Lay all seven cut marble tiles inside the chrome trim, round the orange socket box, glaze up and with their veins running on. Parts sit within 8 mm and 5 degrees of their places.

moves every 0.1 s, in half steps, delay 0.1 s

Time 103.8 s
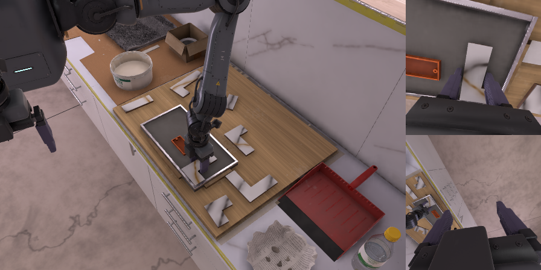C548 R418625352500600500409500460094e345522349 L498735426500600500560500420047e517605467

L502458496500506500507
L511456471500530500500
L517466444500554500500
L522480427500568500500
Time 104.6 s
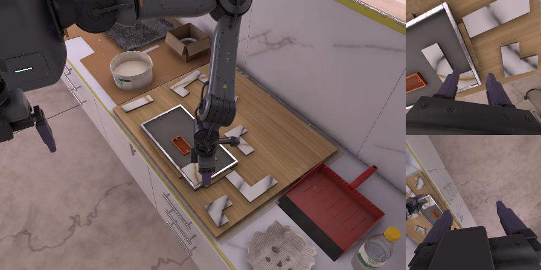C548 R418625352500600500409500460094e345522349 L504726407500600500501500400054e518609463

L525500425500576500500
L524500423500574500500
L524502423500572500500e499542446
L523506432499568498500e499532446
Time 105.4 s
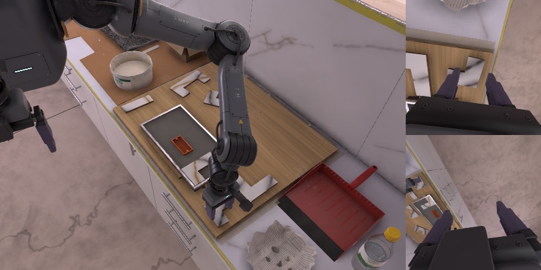C548 R418625352500600500409500460094e345522349 L514728378499600500416499446054e517627444

hold
hold
hold
L498518501
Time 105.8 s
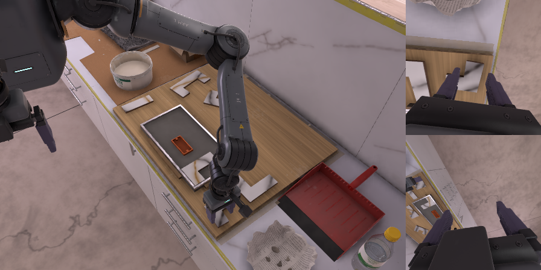C548 R418625352500600500409500460094e345522349 L515730377500600500414500449054e517628443

L500536500
L498534501
L500522500
hold
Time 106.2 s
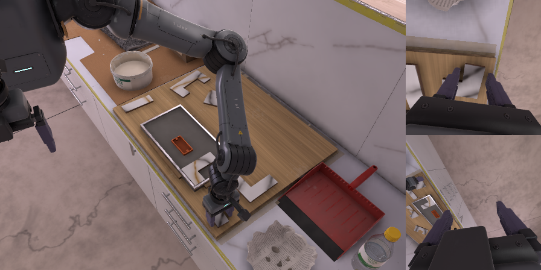C548 R418625352500600500409500460094e345522349 L514737377500600500414500448054e516631442

L500504500
hold
L500500500
hold
hold
L500500500500500500475
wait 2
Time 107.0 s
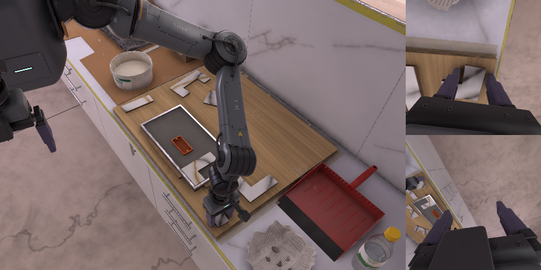C548 R418625352500600500409500460094e345522349 L514737377500600500414500448054e515632442

hold
hold
hold
hold
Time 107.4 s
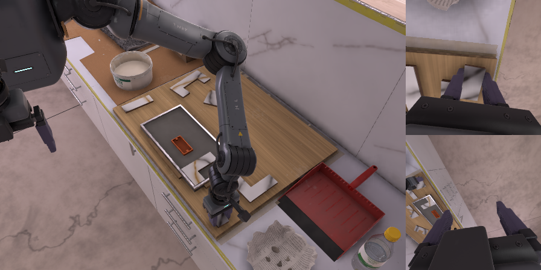C548 R418625352500600500409500460094e345522349 L514737377500600500414500448039e515632442

hold
L500480500
L498458504500498500500
L491442522502488499500
L480438543502478499500
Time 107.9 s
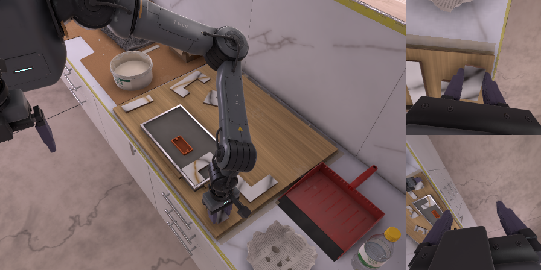C548 R418625352500600500409500460094e345522349 L514731378500600500415500447039e516629443

L466456567500466500500
L458480583501458502500
L453496589501454502500
L454500588500454500500
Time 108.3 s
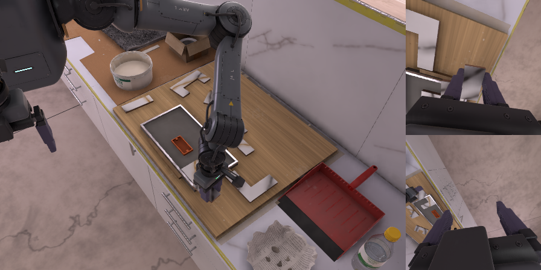C548 R418625352500600500409500460094e345522349 L506724393500600500433500426039e518619454

L454500588500454500500
L454498588498454501500
L456500590498454501500
L456500590501454502500
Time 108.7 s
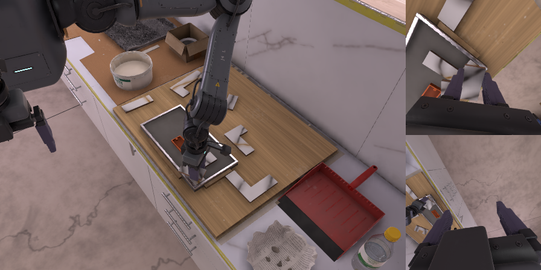C548 R418625352500600500409500460094e345522349 L496724413501600500463500407039e518606464

L454500588501452502500
L455498585500454500500
L454498588500454500500
L456500590500454500500
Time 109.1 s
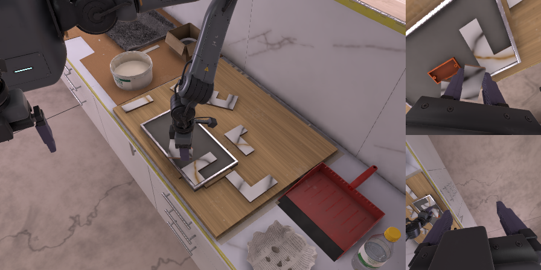C548 R418625352500600500409500460094e345522349 L486724432500600500498500400039e517595468

L456500590500454500500
L454500588498454501500
L454502588500454500500
L455504585500456500500
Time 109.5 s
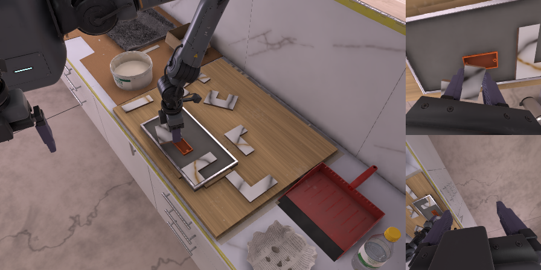C548 R418625352500600500409500460094e345522349 L476724452500600500533500406039e517590470

L460510576500460500500
L469518564500466500500
L479526539500480500500
L491528515500492500500
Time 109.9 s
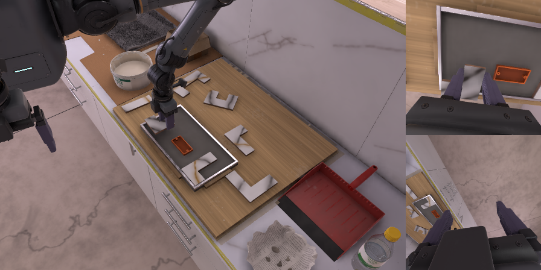C548 R418625352500600500409500460094e345522349 L468727468500600500558500419039e516595471

L498518501
L502506499
L500500500
hold
hold
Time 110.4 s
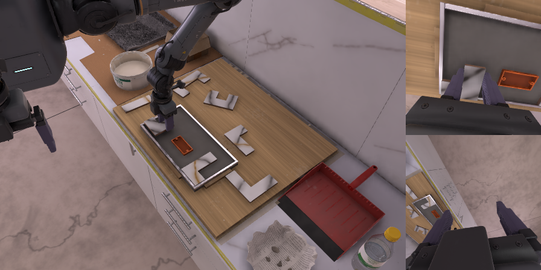C548 R418625352500600500409500460094e345522349 L467730468500600500560500420039e516600472

hold
L500504500
L500510500498500501500
L499512498
L500512500
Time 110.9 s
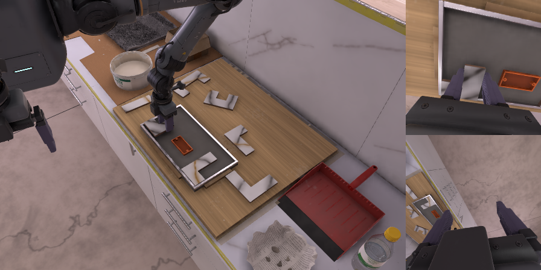C548 R418625352500600500409500460094e345522349 L467732468500600500560500420039e515601473

L497512500
L493512498
L496508498
hold
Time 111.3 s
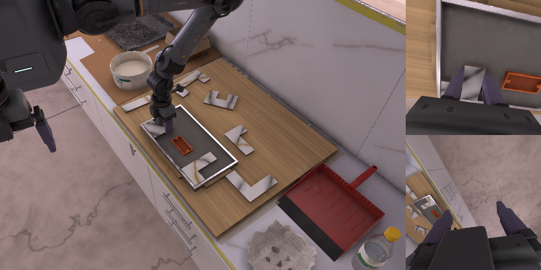C548 R418625352500600500409500460094e345522349 L466734468500600500560500420039e515604473

hold
L500500500500502500510
L500500500500502500508
L500500500500500500500
